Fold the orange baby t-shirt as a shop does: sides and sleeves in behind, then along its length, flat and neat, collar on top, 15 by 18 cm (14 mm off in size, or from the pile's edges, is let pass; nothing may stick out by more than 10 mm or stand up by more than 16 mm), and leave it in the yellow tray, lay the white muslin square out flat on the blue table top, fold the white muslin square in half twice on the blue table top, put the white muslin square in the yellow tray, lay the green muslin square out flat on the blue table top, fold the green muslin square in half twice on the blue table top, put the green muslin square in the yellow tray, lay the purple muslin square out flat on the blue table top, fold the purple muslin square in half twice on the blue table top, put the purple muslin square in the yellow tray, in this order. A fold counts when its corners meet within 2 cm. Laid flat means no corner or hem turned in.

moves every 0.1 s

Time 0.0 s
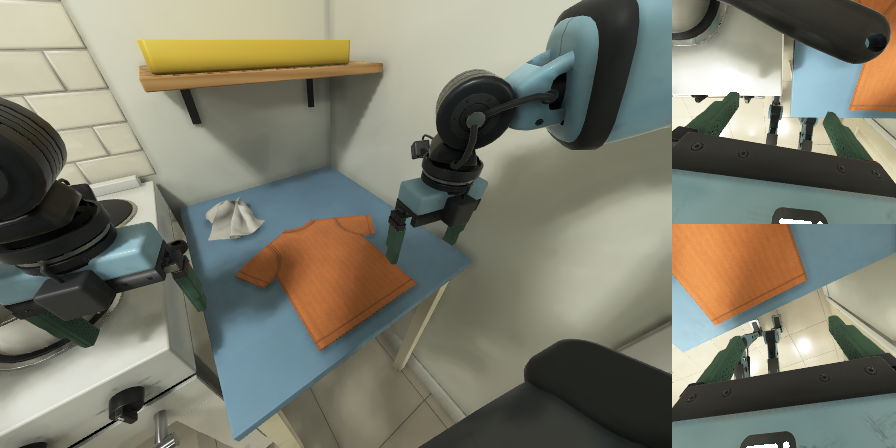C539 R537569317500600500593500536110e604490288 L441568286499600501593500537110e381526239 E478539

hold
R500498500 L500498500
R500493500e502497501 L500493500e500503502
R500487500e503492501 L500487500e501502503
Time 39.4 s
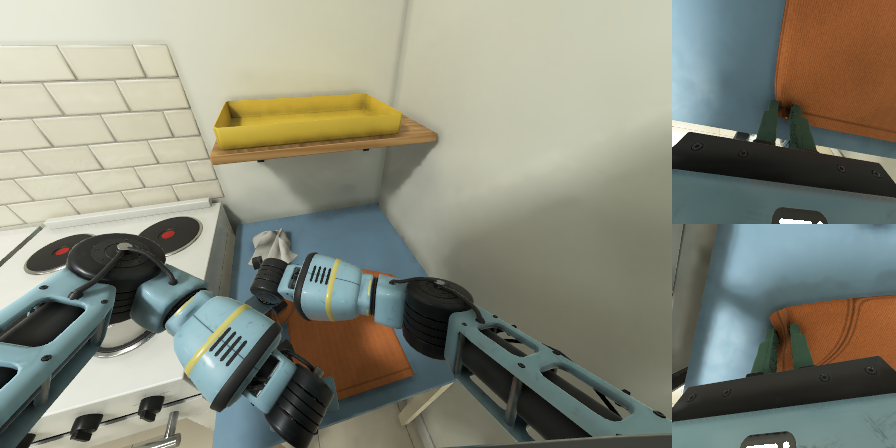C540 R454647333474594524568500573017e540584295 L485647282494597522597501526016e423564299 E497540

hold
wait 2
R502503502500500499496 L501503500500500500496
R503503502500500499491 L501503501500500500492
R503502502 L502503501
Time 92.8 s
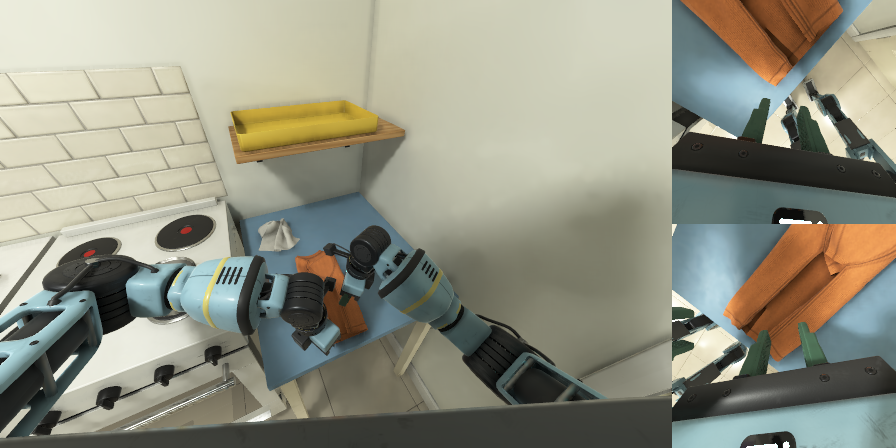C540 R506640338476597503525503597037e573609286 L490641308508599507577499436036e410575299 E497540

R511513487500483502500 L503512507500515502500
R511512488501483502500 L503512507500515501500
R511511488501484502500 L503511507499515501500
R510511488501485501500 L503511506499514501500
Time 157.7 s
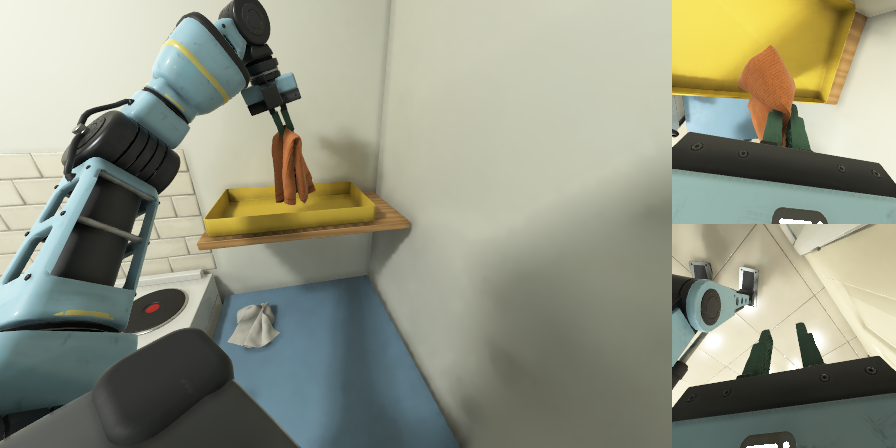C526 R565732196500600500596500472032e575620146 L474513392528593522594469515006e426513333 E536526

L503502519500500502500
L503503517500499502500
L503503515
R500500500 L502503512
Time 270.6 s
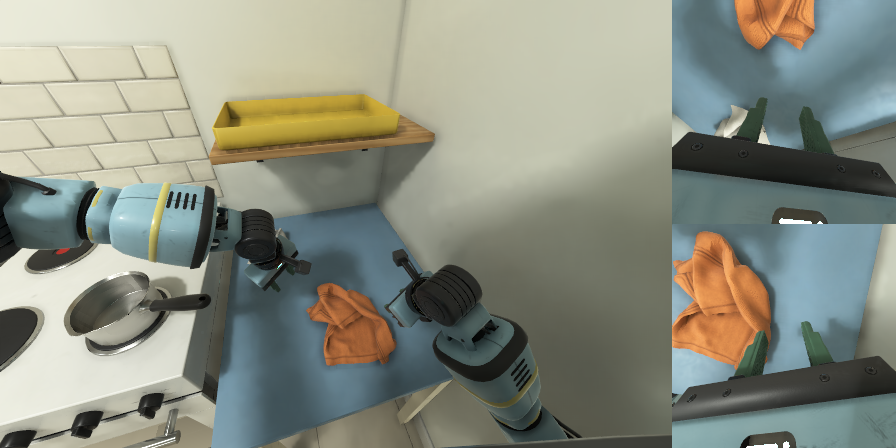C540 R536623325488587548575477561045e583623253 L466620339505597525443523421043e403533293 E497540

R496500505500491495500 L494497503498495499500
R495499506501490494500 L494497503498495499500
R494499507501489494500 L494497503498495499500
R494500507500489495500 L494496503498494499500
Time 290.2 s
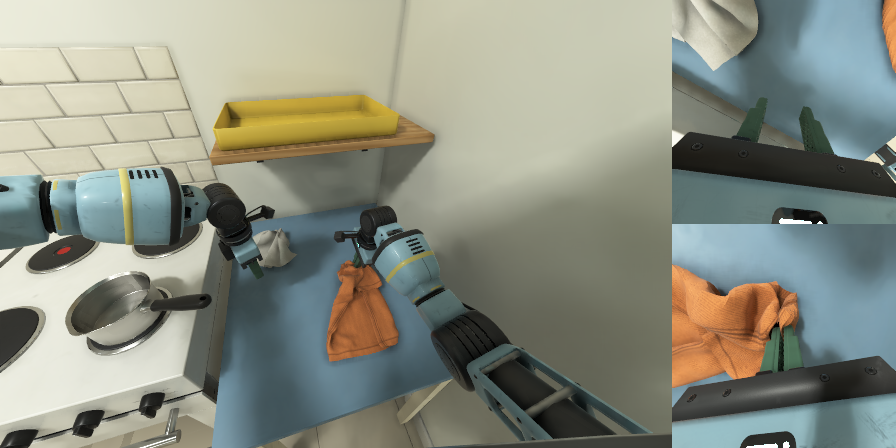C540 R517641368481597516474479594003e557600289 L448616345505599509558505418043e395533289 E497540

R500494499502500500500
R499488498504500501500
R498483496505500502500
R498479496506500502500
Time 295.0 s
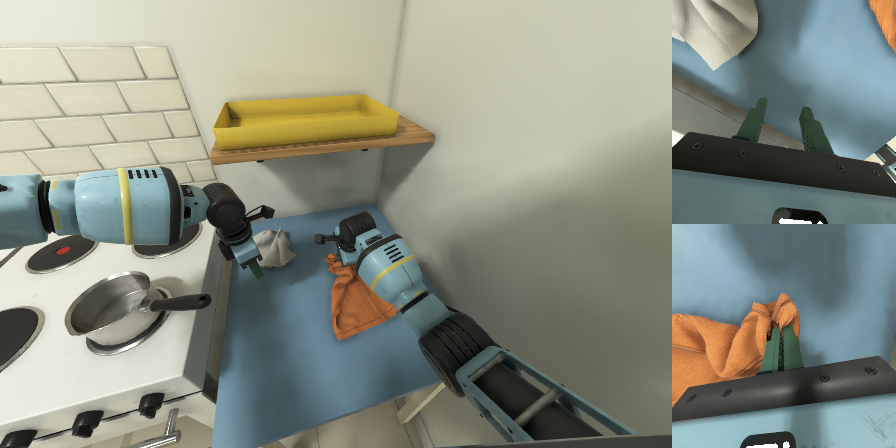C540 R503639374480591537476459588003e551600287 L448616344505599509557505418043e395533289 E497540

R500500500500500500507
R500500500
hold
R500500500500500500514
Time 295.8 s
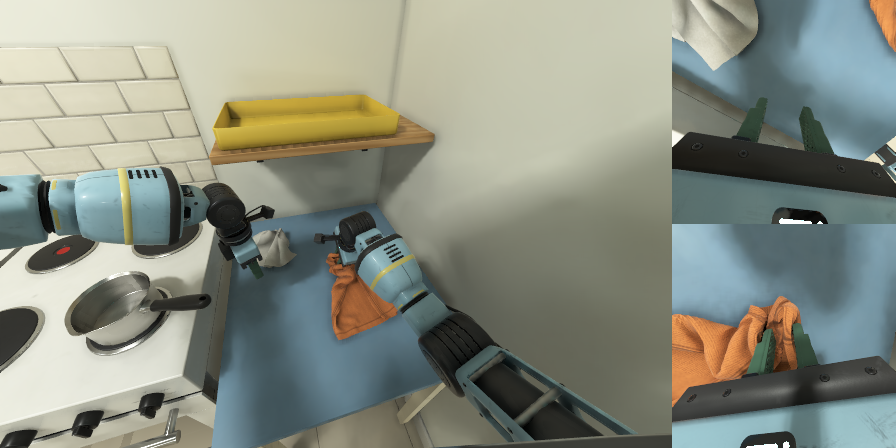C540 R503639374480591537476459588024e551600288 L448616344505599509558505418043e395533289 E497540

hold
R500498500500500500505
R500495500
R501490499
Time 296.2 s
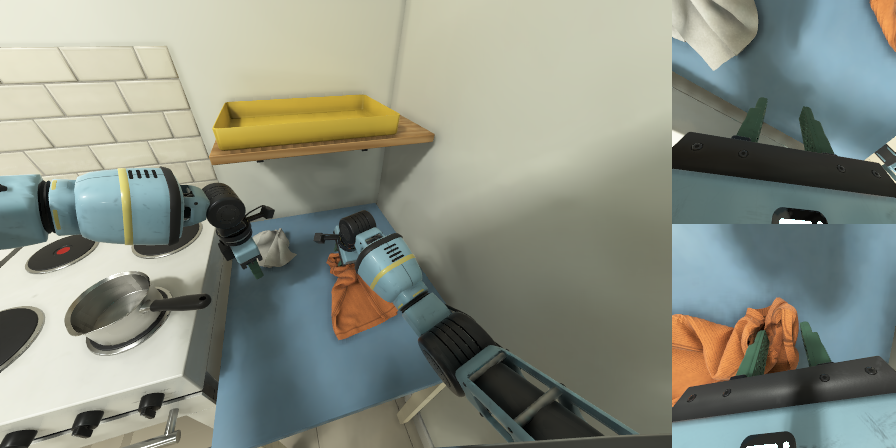C540 R503638374480591536476459588042e551600288 L448616344505599509558505418043e395533289 E497540

R503480498
R505471496e502498501
R507468495e503498501
R509472494499500500503
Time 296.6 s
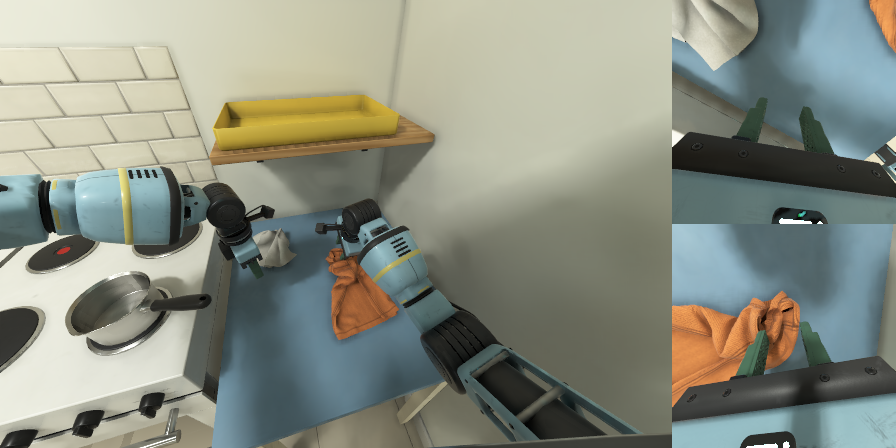C540 R505627373480591537476459588042e552600288 L448616345505599509558505418043e395533289 E497540

R514479494500501499500
R519482494
R525486494500501497500
R528488495500501496500
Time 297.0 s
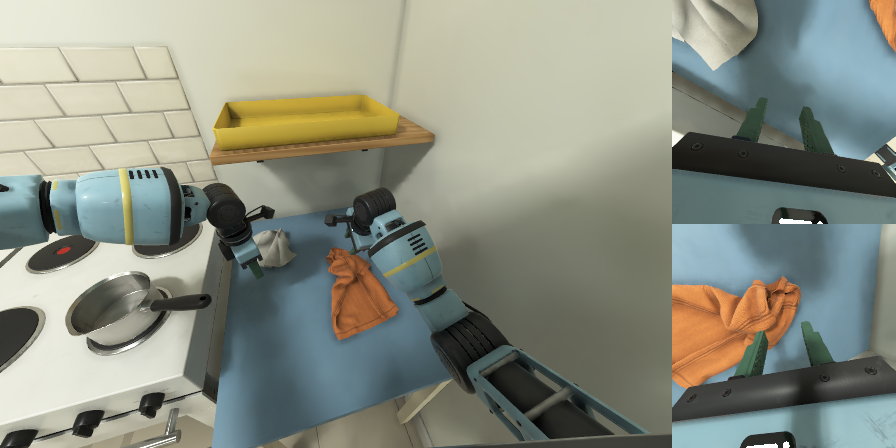C540 R513619370483591537476459588045e557601288 L448616345505599509557505418043e395534289 E497540

R528491495501502496500
R527493495501502497500
R524495496501501497500
R520497497500501497500
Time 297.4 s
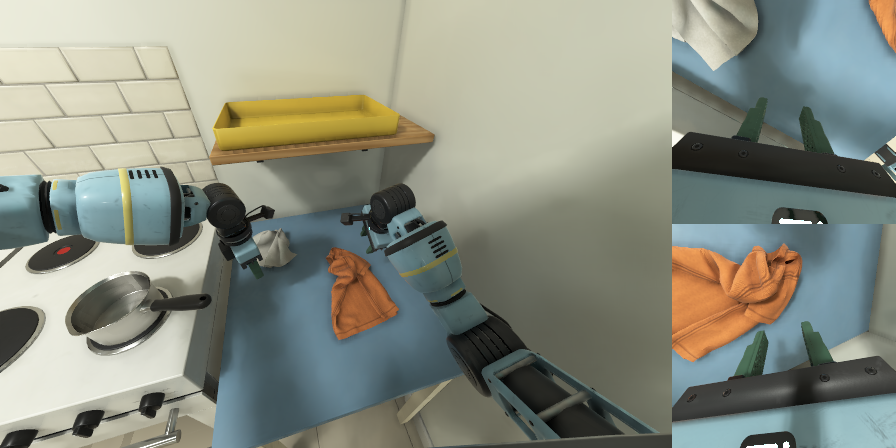C540 R523616368487591539476459588045e565602287 L448616345505599509558505418043e395533289 E497540

R512499499500501498500
hold
hold
hold
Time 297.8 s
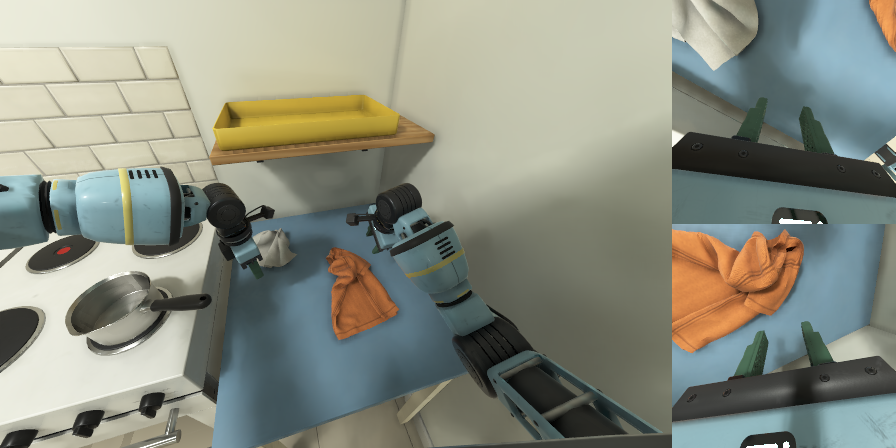C540 R527616368490591539476460588045e566602287 L448616345505599509558505418043e395533289 E497540

L511498502500501500500
L523495504500502499500e515497508
L534494505501503498500e521497511
L539495505502504497500e522499511
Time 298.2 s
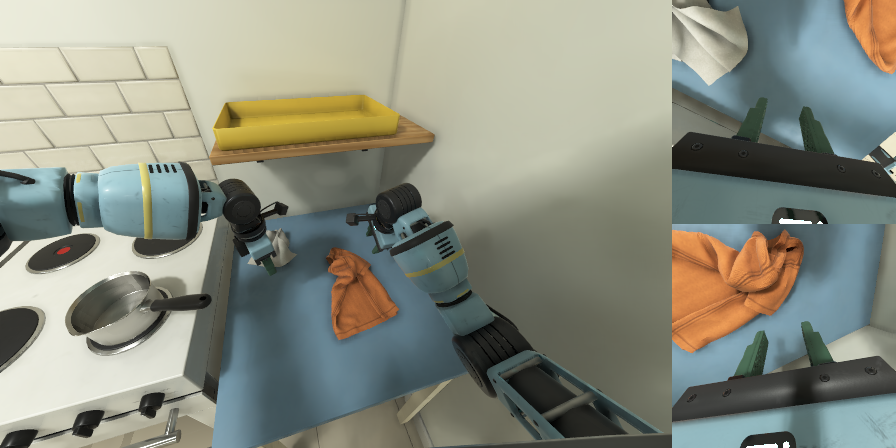C540 R527616368490591539476460588045e566602287 L458614346507599510555504416043e400533292 E497540

L544497502501505497500e525502512
R500500499 L546499499501506497500e527503512
L547502495501506496500e526505511
L547505491501506496500e524505509
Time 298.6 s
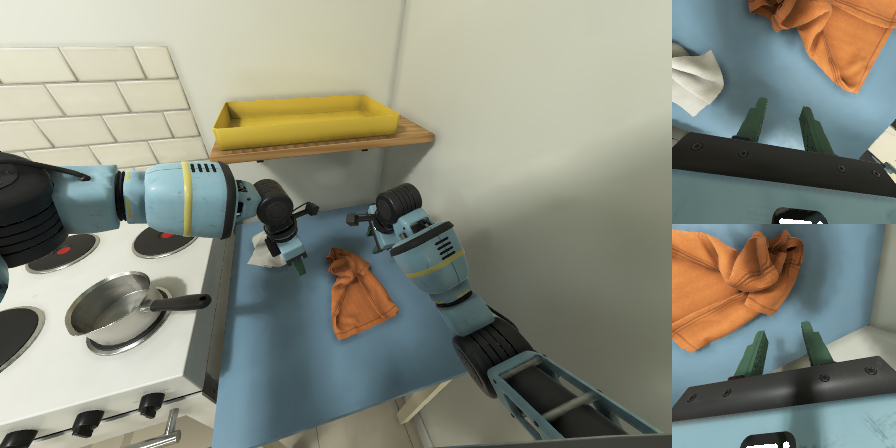C540 R527616367490591539476460588045e566602287 L478614345513599510548503412043e411534297 E497540

L545512485501506496500e523508508
L543517481501506496500e522510507
L539519479501505496500e518510505
R500501500 L533521478500504496500e517512505
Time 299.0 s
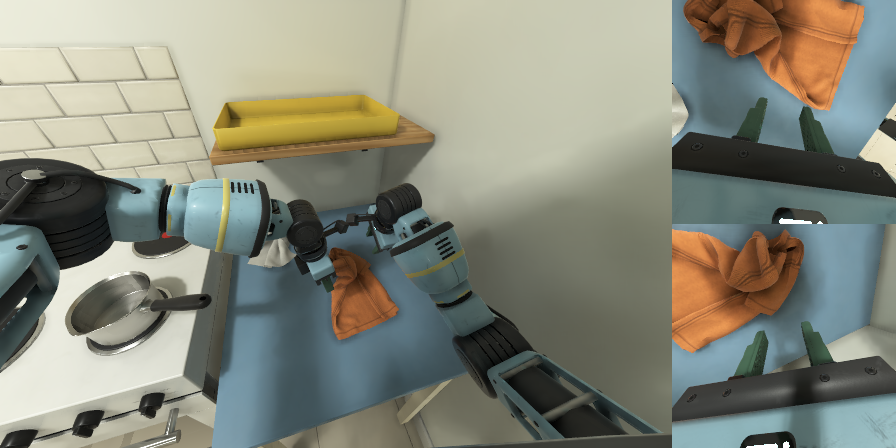C540 R527616367490592539476460588045e566602287 L495622337519598510540501409043e421538300 E497540

L526519480500503496500
L520515483500502497500
L511509490
L504503496500501500500
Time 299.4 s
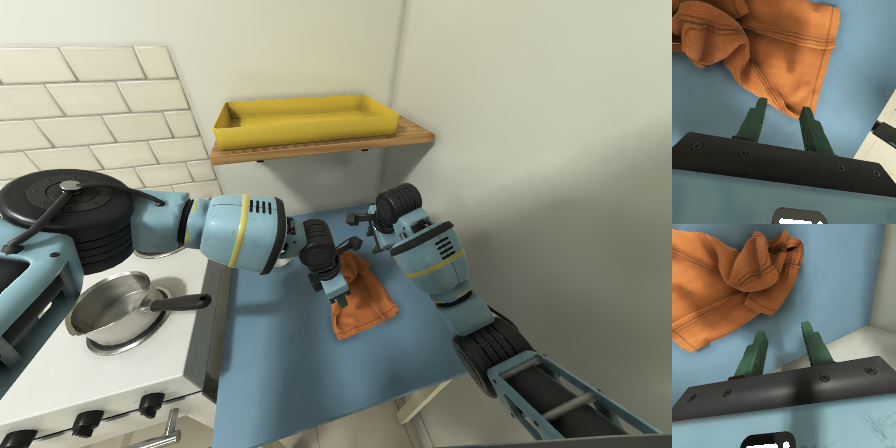C540 R527616367490591539476460588045e566602287 L503627331522597509538500408043e425541301 E497540

hold
hold
R500499500 L499499500
R500490501501500500500e506489501 L500491501501500500500e489516496
R500477502502500500500e512472502 L501479502502500500500e484528489
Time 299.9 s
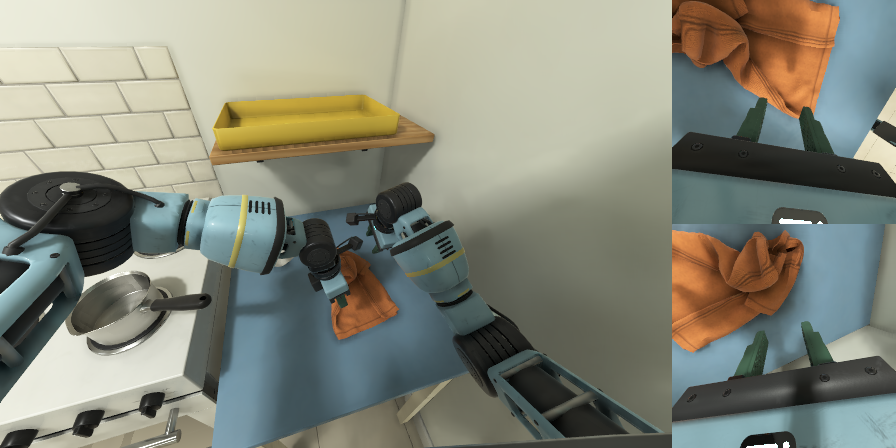C540 R527615368490591539476459588045e567602288 L503626332522597510537501407043e424545301 E497540

R500469502502500500500e514460500 L499472503e488527482
R500475500e512459497 L499477501e497524478
R501487498e508464493 L500488499e504525476
R501501498498500500500e506477494 L501500497498500500500e507531479
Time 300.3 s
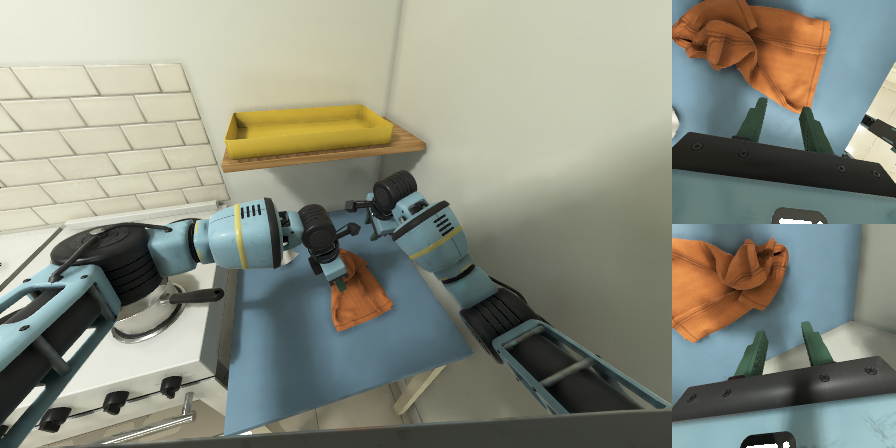C540 R527613379490591541476457587045e572595298 L502625343522597511538502407043e421565303 E497540

R500509498497500500500e504491497 L500507497e505528487
R500511498 Le501518496
hold
hold
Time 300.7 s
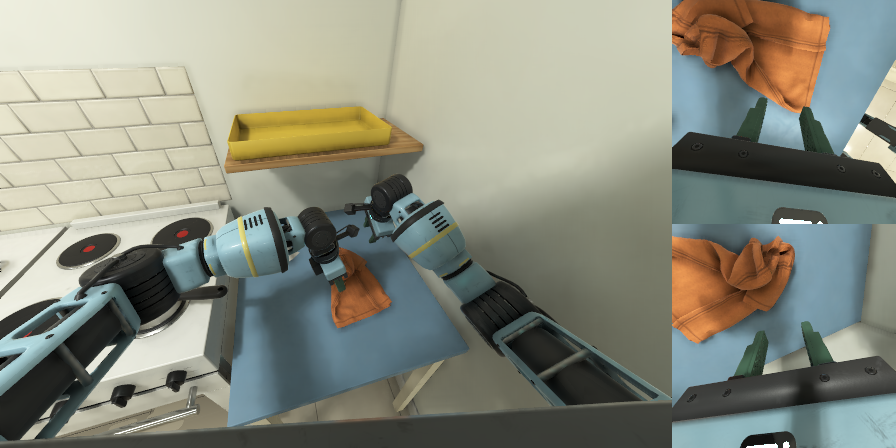C540 R526617380490592539476460589045e572594299 L502629344522597509538500407043e422574302 E497540

hold
B497502500
B489509500
B478518500
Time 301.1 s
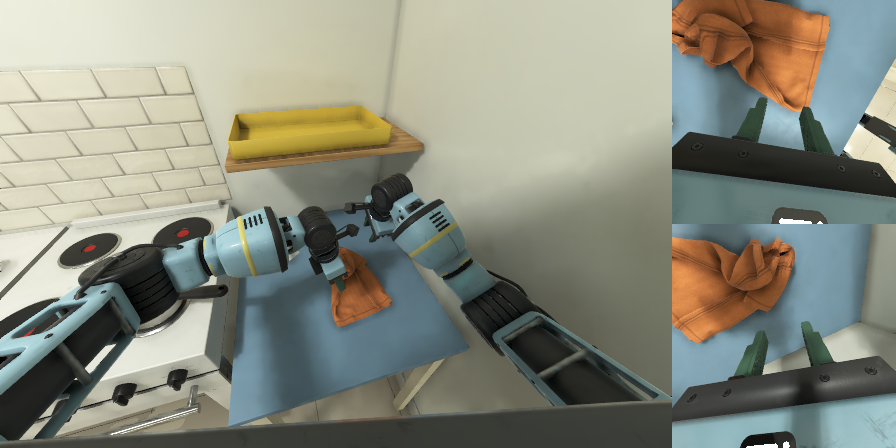C540 R526617380490592539476460589045e571594297 L501629344522597509538500407043e421574300 E497540

R498497497501500500500 B470524501
B467527501
R499498499 B469525501
B476519500
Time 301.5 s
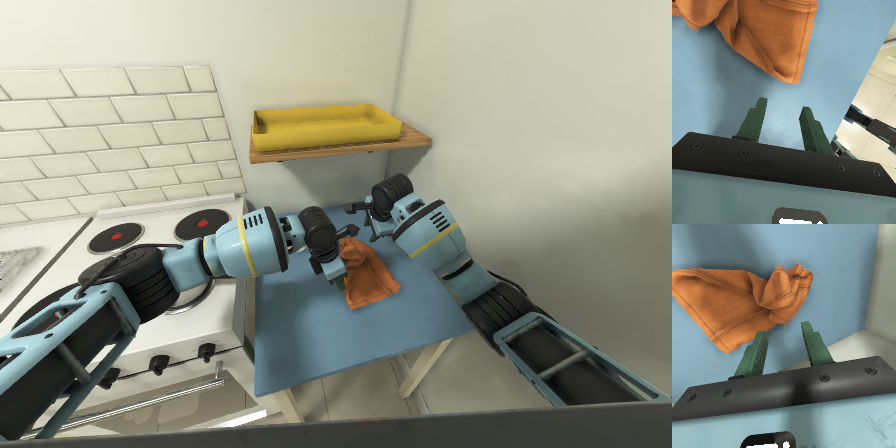C540 R527617381490591539476459588045e573594300 L502628345522597510538501407043e423574303 E497540

L502501502499500500500 B487510500
L502501502
hold
hold
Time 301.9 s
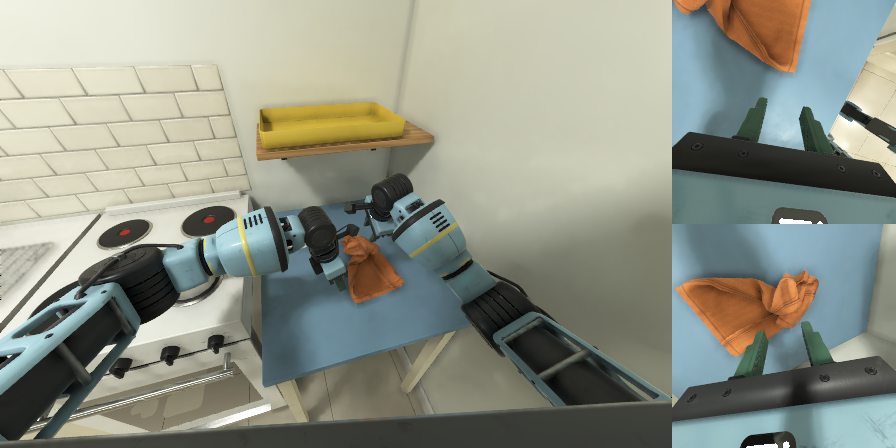C540 R526617381490591539476459588045e572594299 L502629344522597509538500407043e422574302 E497540

hold
hold
hold
hold
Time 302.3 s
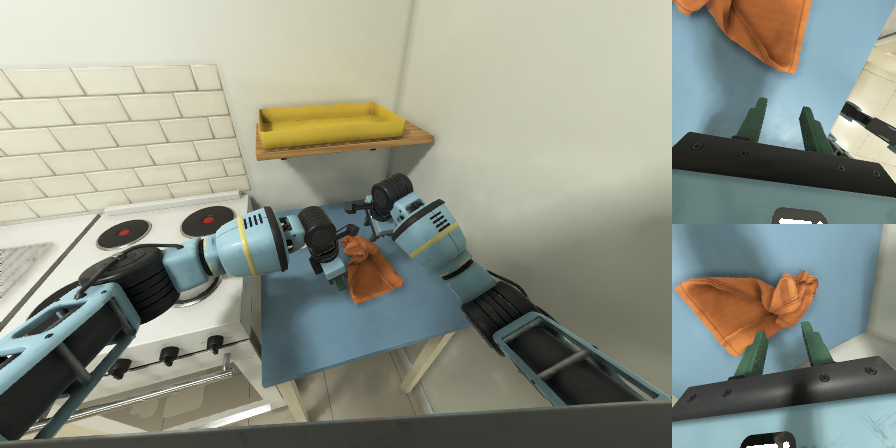C540 R526617381490591539476459588045e573594299 L502629345522597509538500407043e422574302 E497540

hold
Le499493502
Le499482505
Le499474507
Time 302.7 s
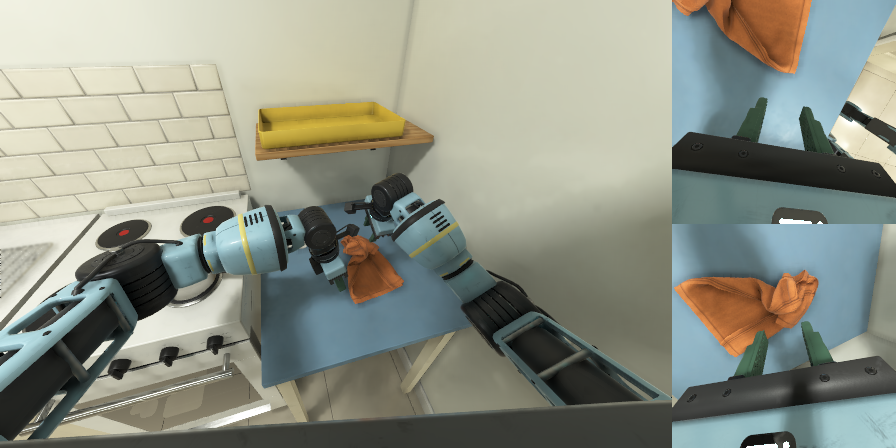C540 R526617381490591539476459588045e572594299 L502629344522597509538500407043e422570303 E497540

Le500472507
Le502472506
Le504472505
Le505472504
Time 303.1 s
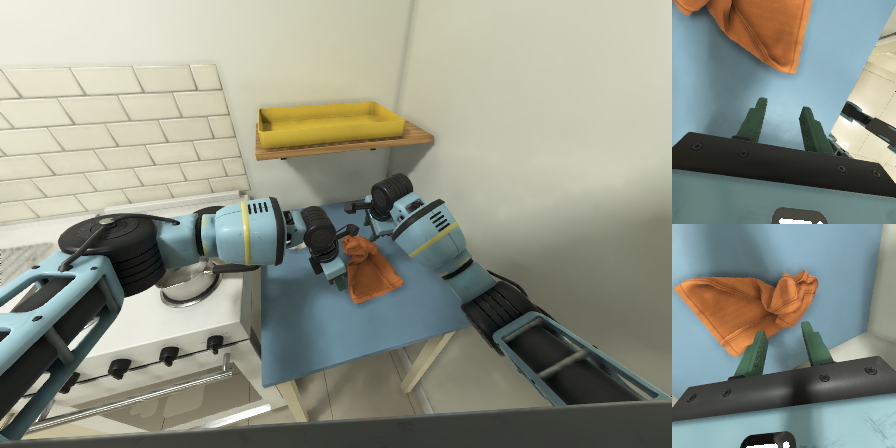C540 R526617381490591539476459588045e572594299 L502629345522597509538500407043e423558306 E497540

Le507473504
Le508473503
Le508477502
hold
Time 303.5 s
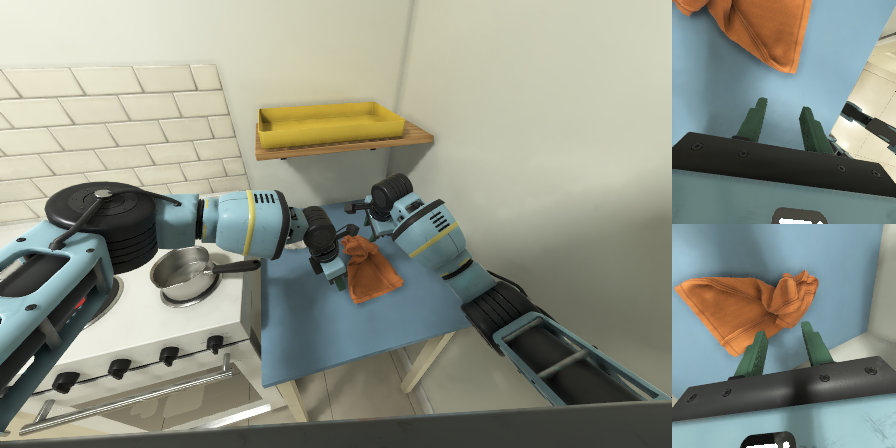C540 R526617381490591539476459588045e572594299 L502629344522597509538500407043e426547307 E497540

hold
R505504497498499500500 L503503500500501500497
R510509493495498500497 L507506500
R514515490493497501500 L510510500500501500500
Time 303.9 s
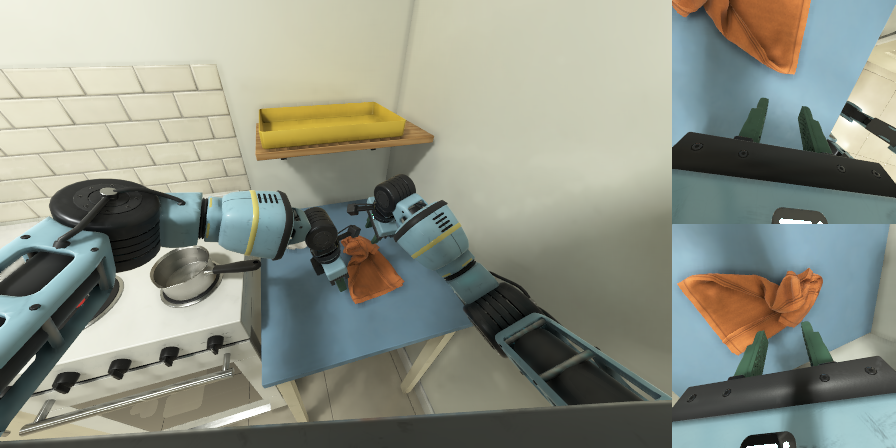C540 R529619379490593536475462589045e574594298 L503630344522597509537500407040e428548307 E497540

R516517488492496501500 L512512501500501500500
R518520486491495501500 L512515500500502500500
R519523484490495500500 L513516500
R519526482490496500500 L513518501e517511500
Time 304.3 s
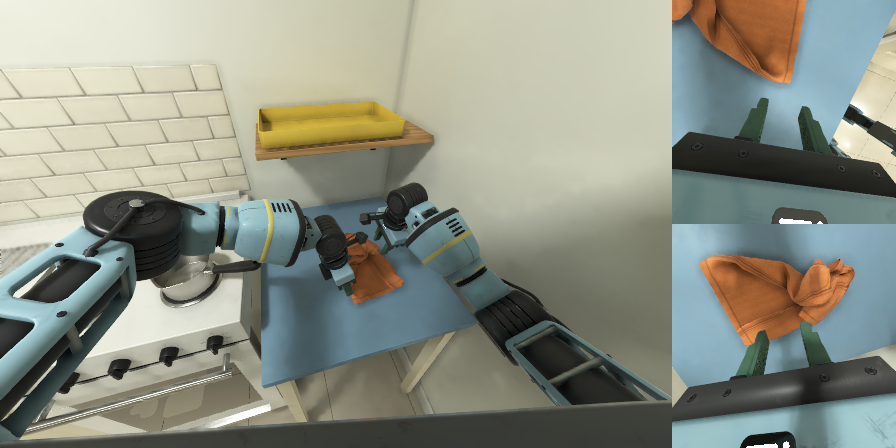C540 R536627373487596523469474592042e579597296 L508636344522597508535500406040e433553307 E497540

R518527482490496500500 L513519501500501500497e517512499
R516528482490496499497 L512520502e516514498
R514529482491497498500 L511521502
R512529483492498498500 L510521502
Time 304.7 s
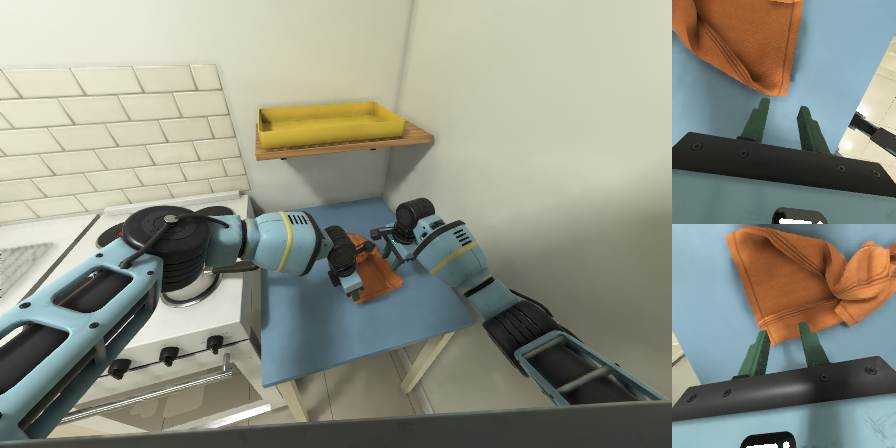C540 R542638367487599510465486592039e582600293 L513644345522597507534499406037e441559307 E497540

R510529484493498498500 L509519502
R508526486494498498500 L507518502
R507523487495499499500 L506516501
R505519490496499499500 L504513501
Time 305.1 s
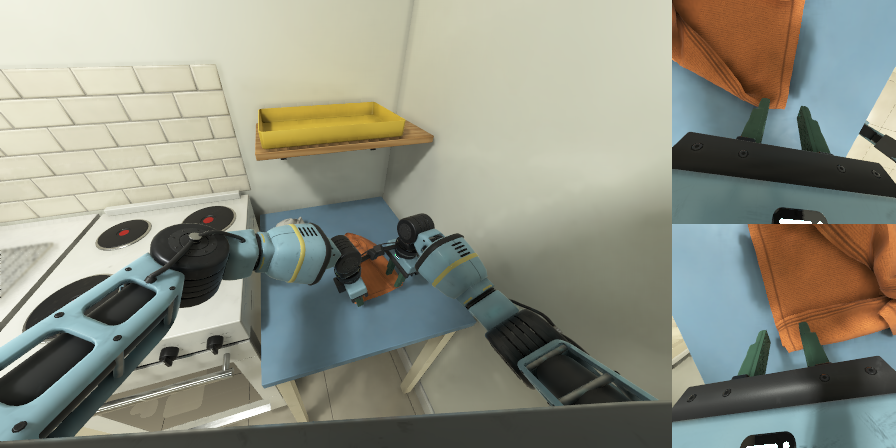C540 R546651360489599499462497592039e583603290 L517653346522597507534499406037e446566305 E497540

R504516492497499499500 L503510501
R502509496498500499500 L501506501501500500500
hold
L500500500
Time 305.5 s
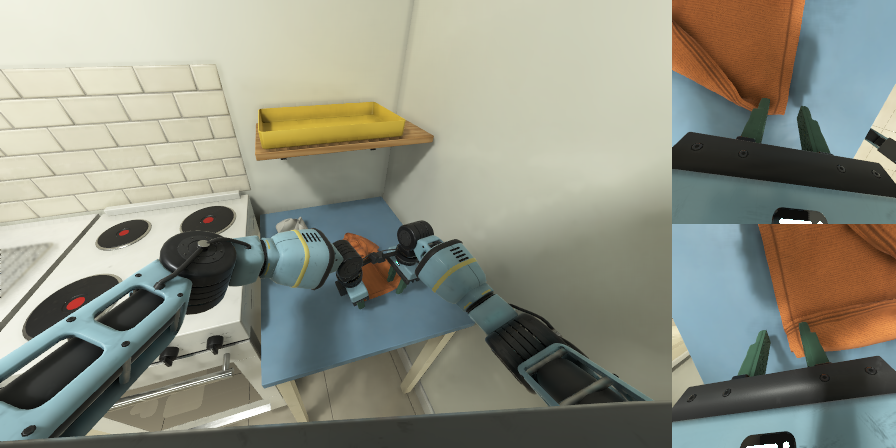C540 R548655358490599496461500592039e583603289 L518655346522597508534500406037e447568304 E497540

hold
L500501500
L500503500
L500505500
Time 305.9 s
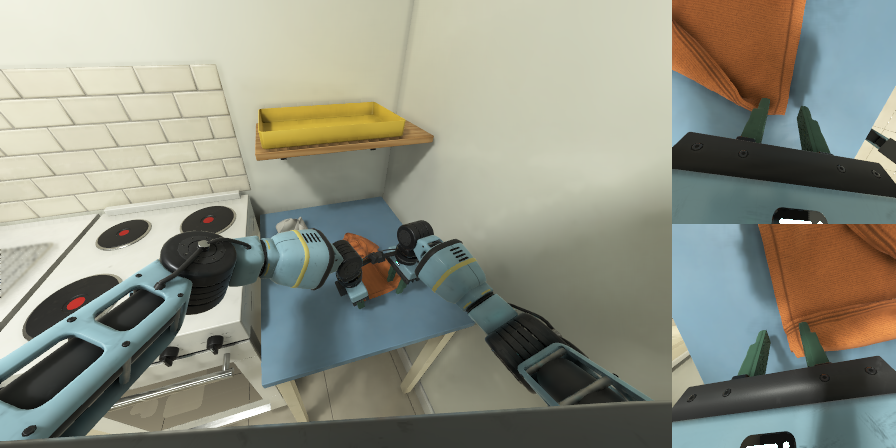C540 R548655358490599496461500592039e583603289 L517656346522597508534500406037e448569304 E497540

L500507500
L500508500
L501508499
L500507500
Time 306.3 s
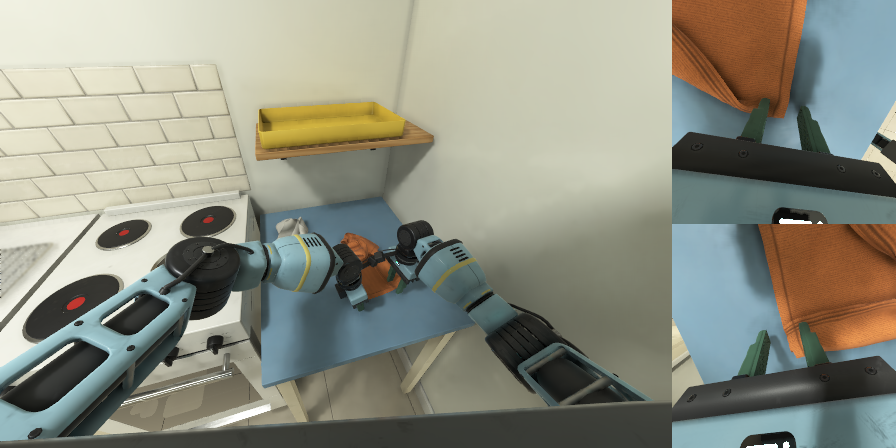C540 R548655358490599496461500592039e583603289 L518659346522597508534500406038e449571303 E497540

L500504500
hold
R500501500
hold
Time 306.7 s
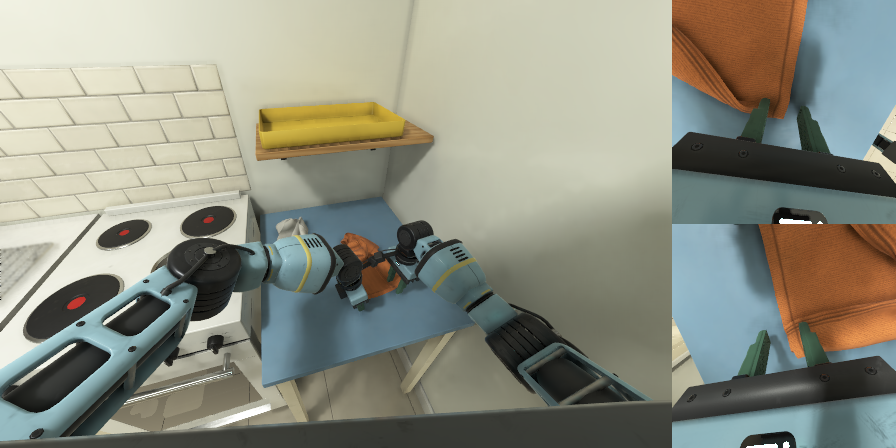C540 R548655358490599496461500592039e583603289 L518659347522597509534501406037e449571304 E497540

L500504500499500500495
L499504501
L499504501499500499495
L499504502
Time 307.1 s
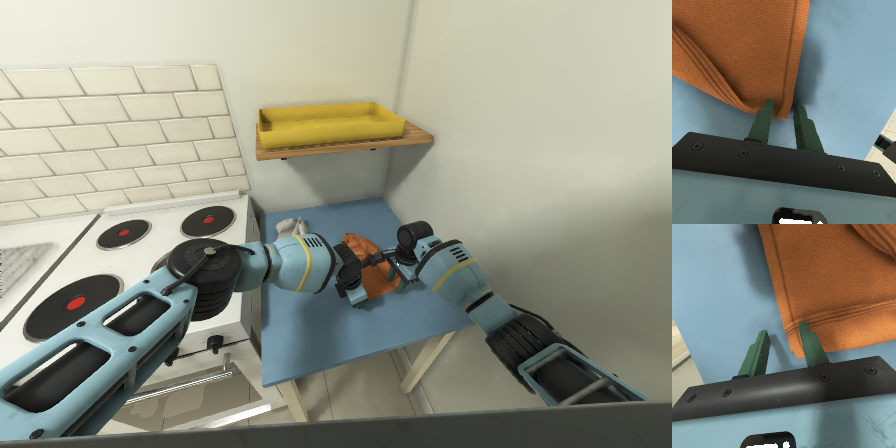C540 R548655357490599496461500592039e583604289 L517659347523597509534501406027e449571303 E497540

L499504501499500500494
L498504502
L499504502499500500494
L498504503
